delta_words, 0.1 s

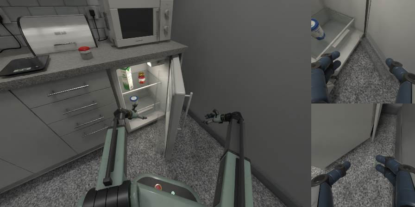R 438 764 634, -53 69 48, 67 0 74, 54, tips 0 -36 146, 12 35 147, -12 35 147. L -130 700 629, 40 71 58, 82 -1 -57, 99, tips 0 59 145, 12 -58 147, -12 -58 147. Camera 1160, 0 67 74, 100 0 0

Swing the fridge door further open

R down 23 open 1t500500500i500500500m500500500 L down 23 near 1 open 1t500500500i500499499m500499499
